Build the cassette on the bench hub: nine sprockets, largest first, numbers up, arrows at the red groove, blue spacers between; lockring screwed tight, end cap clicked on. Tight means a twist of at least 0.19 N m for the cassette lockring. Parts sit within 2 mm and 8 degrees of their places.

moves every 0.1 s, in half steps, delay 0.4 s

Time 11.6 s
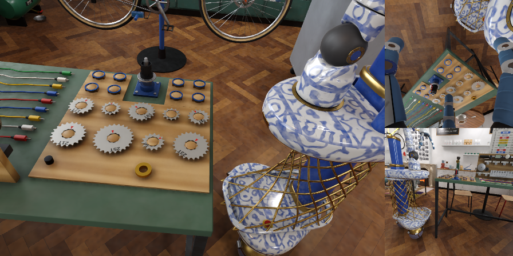C545 R549563456500600500515500401142t500418647i571541647m429541647e623496422

hold
B503503500
B511511500
B522521500
B532530500
B538535500
B541538500
B540537500
B535533500
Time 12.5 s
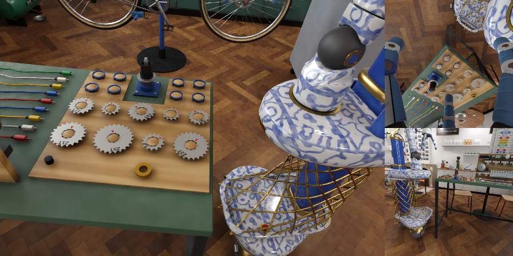C545 R544563450500600500515500401142t500418647i571541647m429541647e619496417

B527526500
B517516500
hold
hold
hold
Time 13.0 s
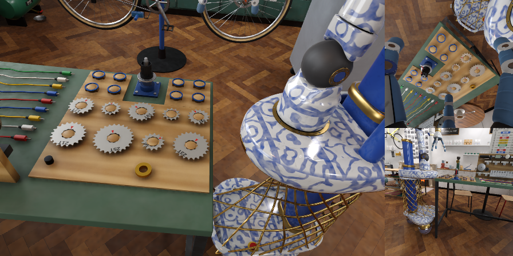C545 R526563428500600500515500401142t500418647i571541647m429541647e602496396

hold
hold
hold
hold
hold
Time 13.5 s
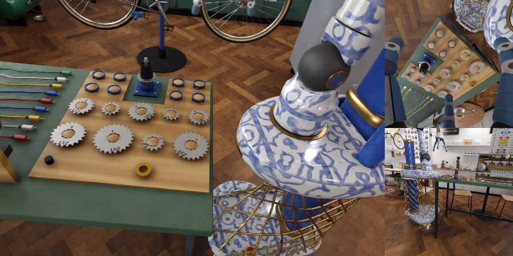C545 R524563426500600500515500401142t500418647i571541647m429541647e598496391

R482510500500504500500
R462522500500508500500
R432538498500510500500
R412550498500512500500
R396562498500512502500
R390570498500514502500
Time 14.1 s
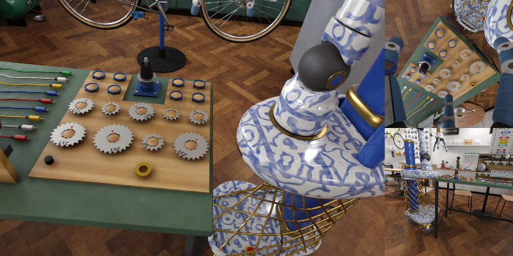C545 R523564426500600500514500401142t500418647i571541647m429541647e596496391

R390576498500512502500
R394580498500512502500
R404580500500510504500
R416576500
R438562498500502504500
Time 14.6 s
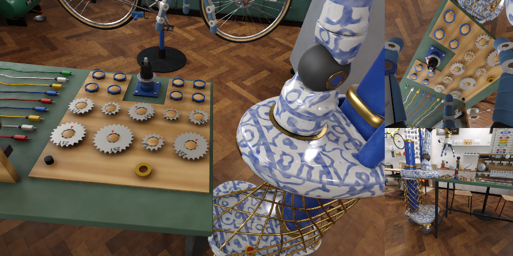C545 R500578425501600500503500400142t500418647i571541647m429541647e567497385

R460544498
R480522500
hold
hold
hold
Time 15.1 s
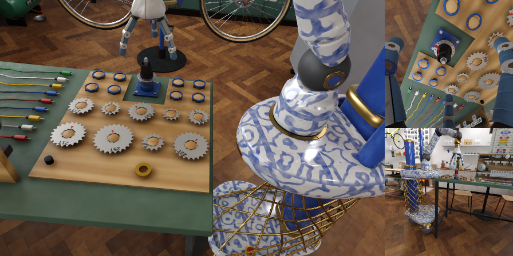C545 R478596425501600499496500400142t500418647i571541647m429541647e540508382

hold
R496500480500496500500t500503500i498499500m502499500
R490500458502490500500t500508500i493496500m507496500
R484502430502484500500t500512500i490494500m510494500
R480504408500482500500t500510500i491495500m509495500
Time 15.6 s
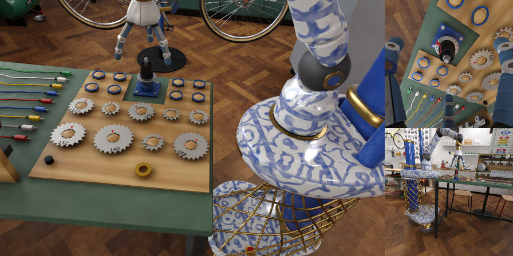C545 R474600425500600500496500400142t500418647i571541647m429541647e537509383

R476506394500482500500t500508500i491495500m509495500e504500460
R476508390500482500500t500506500i491495500m509495500e500504458
R476512390498482500500t500505500i491495500m509495500e496508460
R476518392498482500500t500506500i492495500m508495500
R476524392500482500500t500507500i497498500m503498500
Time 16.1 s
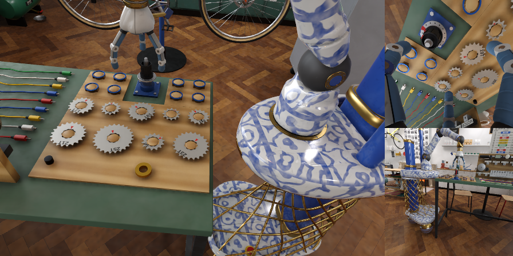C545 R472601414500600500505500400127t500429647i562536647m438536647e539508378

R476532394500486500500t500507500i497498500m503498500
R480546406498492500500t500499500i495497500m505497500
R482558422498496500500t500509500i482489498m518489498
R488556450t500501500i500500499m500500499
R494546476t500502500i505503500m495503500
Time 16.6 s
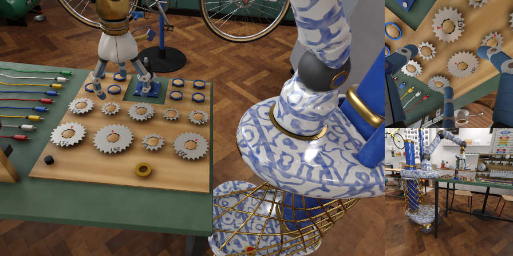C545 R464605383500600501523501403099t500440647i549528647m451528647e538511367

R500526494
hold
R500500500i501501500m499501500
hold
R500502500
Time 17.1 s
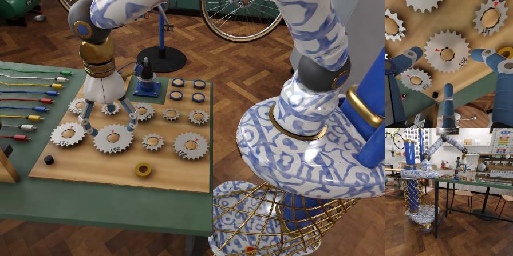C545 R460618365501600500527500404087t500445647i544525646m456525646e532517360

R496512502
R494526502
R494538502
R496542502e484520490
R498532500
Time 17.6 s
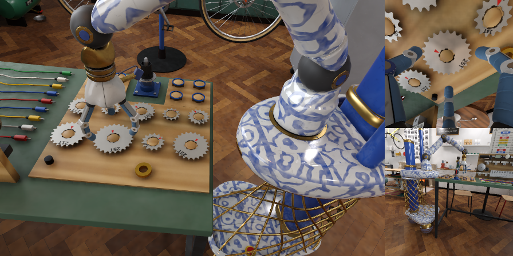C545 R460619365500600500527500404093t500445647i547527647m453527647e531518360

R500518500500500502500
R500506500
Rt500500499
R500502500
hold
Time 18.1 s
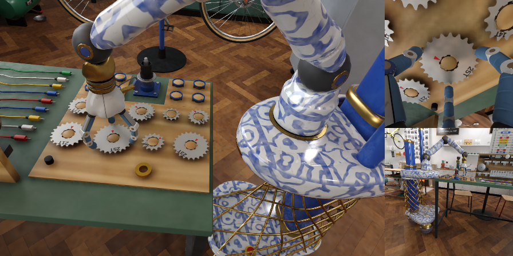C545 R459628365500600500527500404093t500445647i547527647m453527647e527522358

Rt500503500i498498500m502499500
Rt500505500i496497500m504498500
hold
R500502500t500505500i496497500m504498500
Rt500505500i496497500m504497500
Ri495497500m504497500
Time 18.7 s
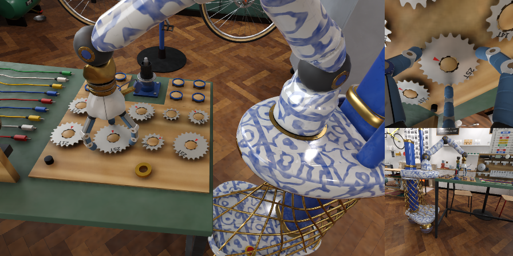C545 R459629365500600500527500404093t500446646i547527647m453527647e527522358

Rt500501500i499499500m501499500
Rt500504500i494497500m505497500
Rt500508499i489494499m509495499
Rt500510499i487492499m512493499
R500500500
R500484500
R500462502m512493498
R502432510500502500500
R506414522500506500500
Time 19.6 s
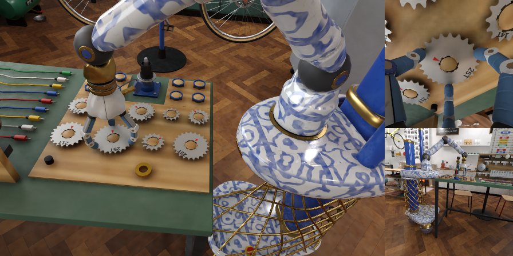C545 R459629365500600500527500404084t500451646i545526646m457525647e527522359

R512414550500512500500
R516428574500516500500
R520448592500518498500e520476530
R524462602500520498500
R524474606500520498500
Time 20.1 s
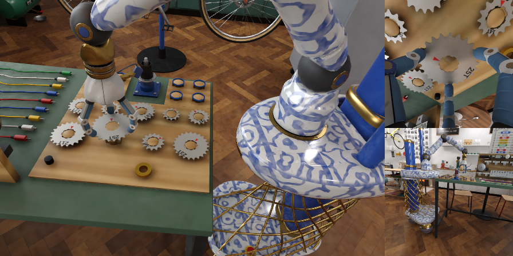C545 R459616368499600500525500403084t500451646i545525647m458525647e532517361

R526482608500522500500
R526490608502520500500
R524492606502518500500
R524496604500514498500
R522498598500510500500e488506530
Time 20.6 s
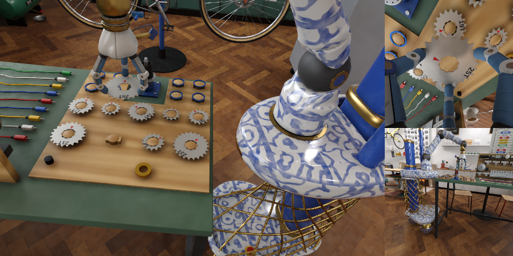C545 R464604388499600500510500401084t500451646i545525647m458525647e538510370

R518500578502506500500
R512500552
R508500528
hold
hold
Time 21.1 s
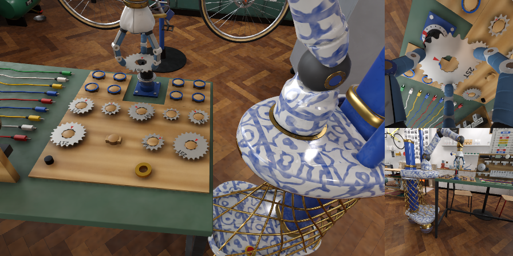C545 R472602419500600499493499400084t500451646i545525647m458525647e537509380

hold
hold
R498504498502500498500
R496508498502502496500
R496510498502502494500
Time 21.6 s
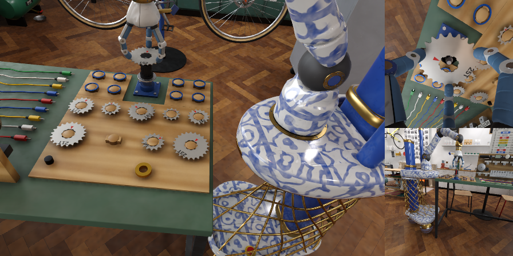C545 R474602426500600500492500400084t500451646i545525647m458525647e536510382

R496510498502502494500
R496510498504500494500
R496510496504500492500
R496512496504500490500
R496512498506500490500
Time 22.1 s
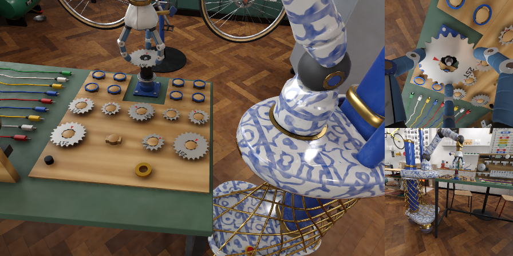C545 R473603426503600501491502400084t500451646i545525647m458525647e534511382

R496510500504500492500
R498510498502500494500
R502508500502500496500
R506506502
R510502506500500502500
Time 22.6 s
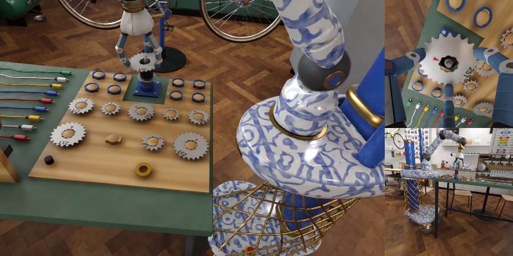C545 R472607425511599506492507401084t500451646i545525647m458525647e530515380

R508500506496500510500
R506502502492500518500
R504504502490500520500
R502504500492500516500
R500506500
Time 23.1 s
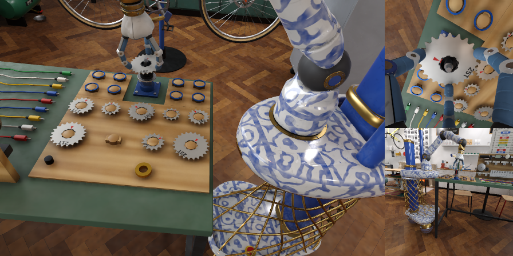C545 R473608426512599506492507401084t500451646i545526647m457525647e528516380

R500510500
R500512500
R500510500
R500510500
R500512500
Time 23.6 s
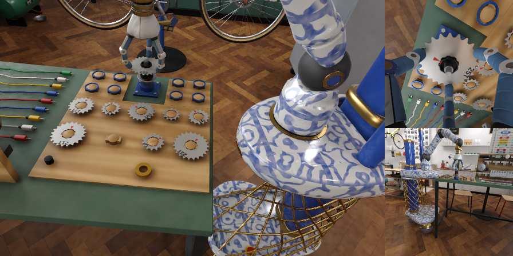C545 R474610426500600500491500400084t500451646i545525647m457525647e533512383

R500512500
R500510500
R500510500
R500512500
R500512500
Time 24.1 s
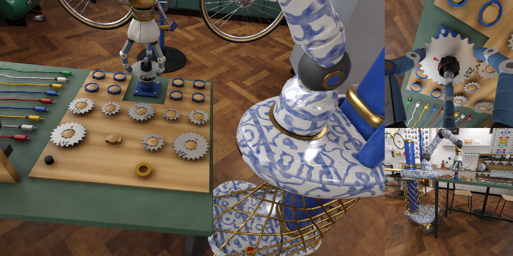C545 R473613426500600500491500400084t500451646i545525647m458525647e532513383

R500510500
R500506500
R500506500
hold
hold
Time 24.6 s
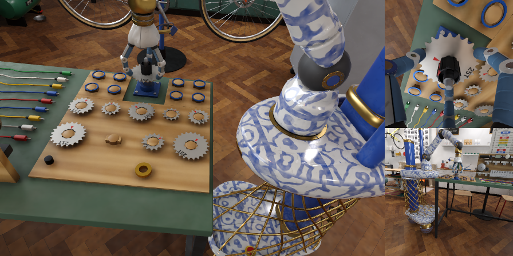C545 R473616426500600500491500400084t500451646i545525647m458525647e531514383

Ri487493499m511493499
Rt500502502i493497501m505497501
Rt500489504i504503503m495502503
Rt500475502i518511502m480511502
Rt500468498i523514500m475514500
Rt500478497
R500500498i512507497m488507497
hold
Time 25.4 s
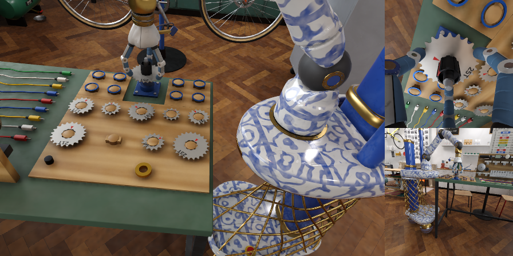C545 R473616426500600500491500400088t500447650i545525648m456526649e531514384

R500500500t500499499
R500494500t500506500i498499500m502499500
R500472500t500513500i492495500m508496500
R496450502498502500500t500513500i490494500m510494500e514488494
R482432506498510500500t500509499i491495499m509495499e508494494
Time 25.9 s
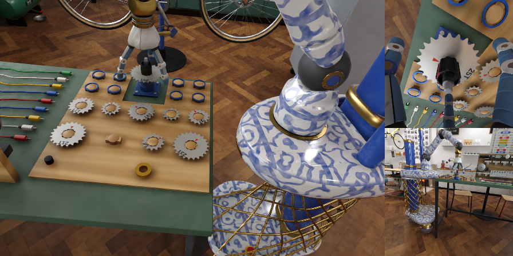C545 R473618426500600501491500400142t500418647i570541647m430540647e530514383

R460432510500518500500t500505499i491495499m509495499
R430454516500526500500t500504500i491495500m509495500
R406480522500534498500t500504500i490494500m510494500
R394502526500538498500t500506500i489494500m510494500
R392516528500536500500t500507500i490494500m510494500
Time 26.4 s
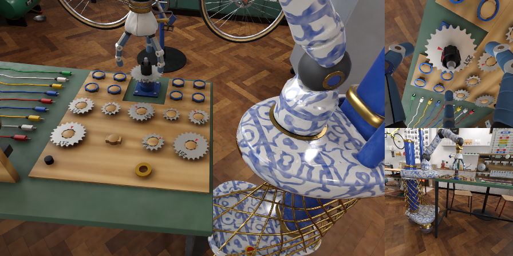C545 R472608426499600500488500401121t500433647i560535647m440535647e533513383

R398532526498534502500t500508500i490494500m510494500
R406550524498530504500t500508500i490494496m510494496
R424570520500518504500t500508500i490494492m510494492
R444578514500508502500t500508500i489494488m510494488
R468570508t500510497i496498494m504498494
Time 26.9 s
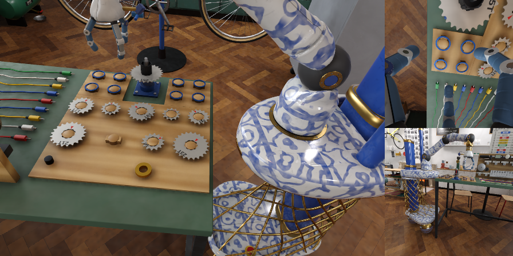C545 R446603433501600501457501410090t500442647i544525647m456525647e517529389

R486552506t500512492i496498494m504498494
R496526502t500512489
Rt500510491i499499499m501499499
Rt500505500i496498498m504497498
Rt500497502i500500499m501499499
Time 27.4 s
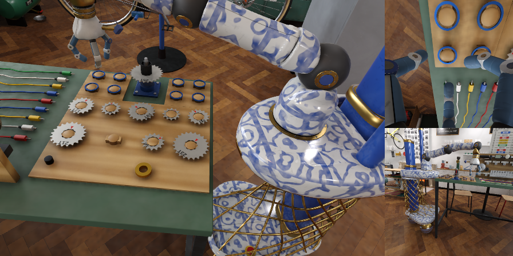C545 R431620436501600500447501415059t500457645i530517636m470517636e506558403

Rt500500498i500500499m500500499
R500504500t500501497i499500499m501500499
R500518502t500499499i501500500m499501500
R502532502t500501497
R502542502t500501498
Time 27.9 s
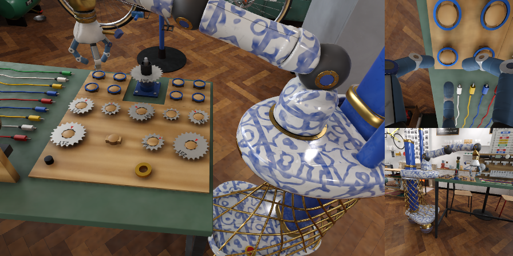C545 R431622436500600500447500415047t500466638i526515632m474515633e505559403

R500540502t500502498
R500530502
R500516500
hold
R500500500
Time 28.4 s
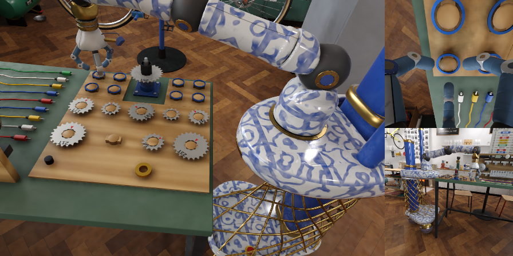C545 R431630437500600500447500415048t500468633i527515632m473516632e505560403

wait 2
Rt500503500i497498500m503498500
R500500500t500508500i492496500m508495500
Rt500499500i499500500m501499500
Rt500503498i495497498m505497498
Rt500503498i495497498m505498498
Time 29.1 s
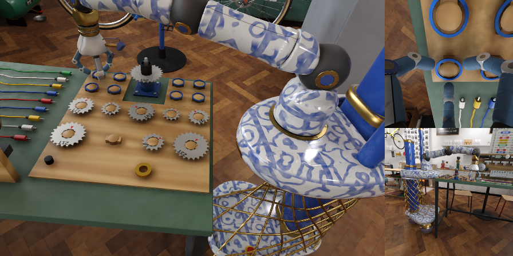C545 R431633437500600500447500415047t500468633i528516632m473516632e504562403

Rt500506499i494496498m506497498
Rt500504499i495498498
Ri495497498
R500496500
R500482500
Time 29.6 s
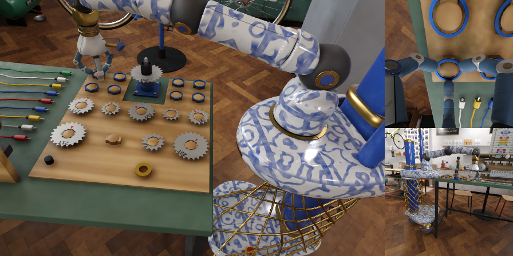C545 R431633437500600500447500415036t500473632i522513632m478513632e504562403

R502458500
R506432498500494500500
R516416496500484500500e512446484
R538416490500474500500e522412460
R560424484500468500500e536388444
R580440478500466500500t500504498i494497497m506496497
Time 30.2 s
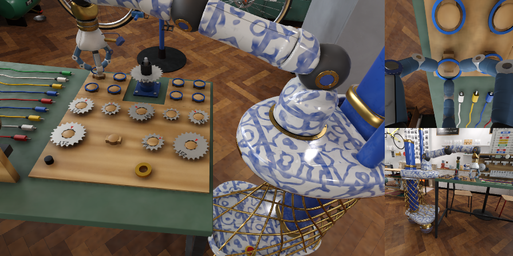C545 R431627437500600500448500415036t500473633i522513632m478513632e505560403

R592458478500464498500t500505497i493496496m506496496
R598474474500464498500m507496496
R600484474502466498500
R598492476502472498500
R588498478500480496500t500505498i492496496
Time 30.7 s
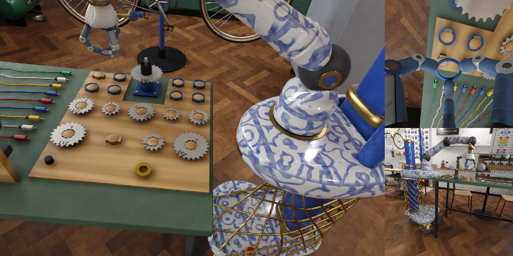C545 R443609434499600500468500405036t500473633i522513632m478513632e513536392

R566500484500490496500e542466482
R542500490
R520500494m506496497
R506500500500500498500t500503498i495498497m504497497
hold
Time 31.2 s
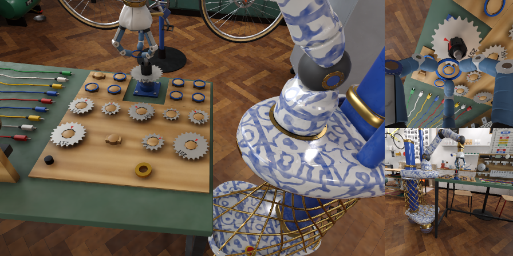C545 R470605427499600500495500400036t500473632i522513632m478513632e531514384

hold
R500510498502500494500
R498518498506500490500
R496524498508500484500
R496526498510500480500
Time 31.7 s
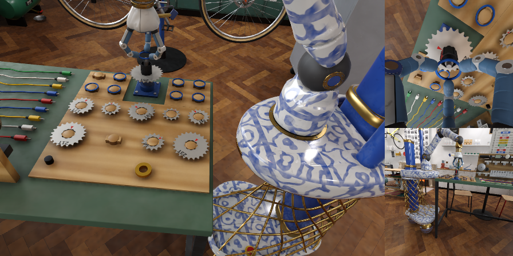C545 R474605426500600500496500400036t500473632i522513632m478512632e535511382

R496522498510500482500
R498514498508500486500
R500506500
R502504500
R504500502
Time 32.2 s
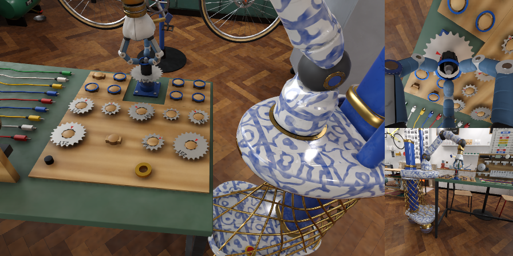C545 R473610426513599506496507400036t500473632i522513632m478512632e529516380

R506500502500500502500
R504500502496500510500
R504500502490500520500
R502502502488500524500
R502504502488500520500t500504499i495497498m506498498
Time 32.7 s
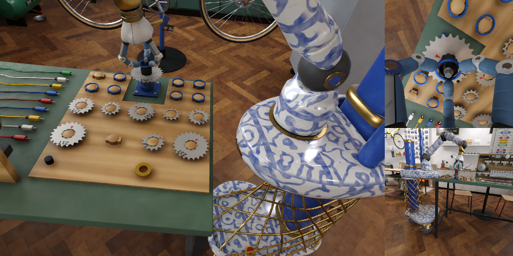C545 R474612426517598509496509400036t500473632i522513632m478512632e526519379

R500512500494500512500t500504498i495496497m507497497
R500516500t500503499i496497498m506498498
R500520498
R500520500i495498498m505497498
R500518500
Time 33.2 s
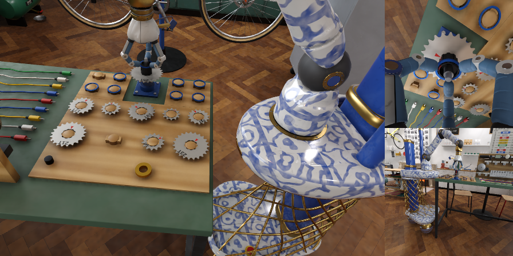C545 R474613426502600501496501400036t500473632i522513632m477513632e532514383

R500516500
R500514500
R500512500
hold
R500502500
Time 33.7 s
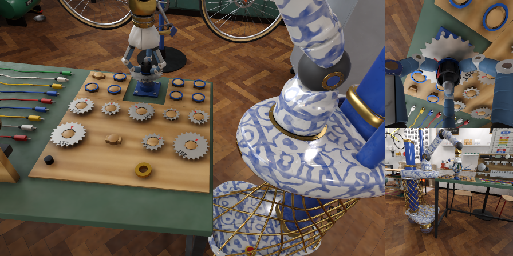C545 R474618426500600500496500400036t500473632i522513632m478513632e530515383

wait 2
Rt500502499i497499499m502499499
R500498500t500501500i499500500m501500500
Rt500499500i501501500m499500500
R500496500t500498500i502501500m498501500
Rt500497500i503501500m497501500
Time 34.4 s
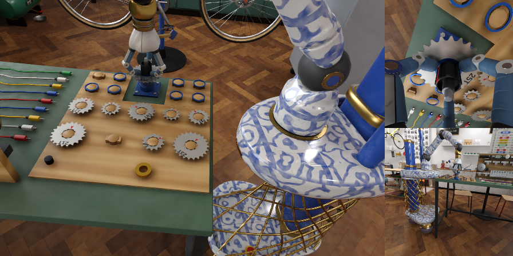C545 R474620426500600500496500400036t500473632i522513632m478513632e530515384

R500494500t500494502i506504503m493504503
R500474500t500492507i510506509m489506509e508492494
R502448498t500485513i511506512m489507512e518484492
R508428488t500483511i513507509m487507509e534474488
R516422472498500500500i511506505m490506505e548466484
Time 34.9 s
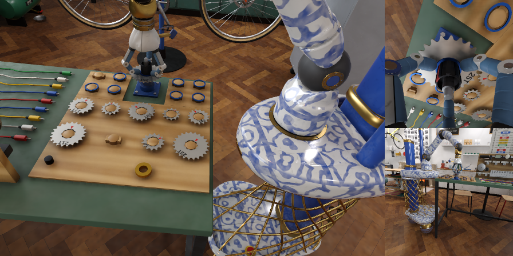C545 R474619426500600501496501400041t500471633i524514633m476514633e530515383

R534442444t500493502i507504503
R548468420500502498500t500498500m497502501
R556488406
R560500404500502498500
R560508404
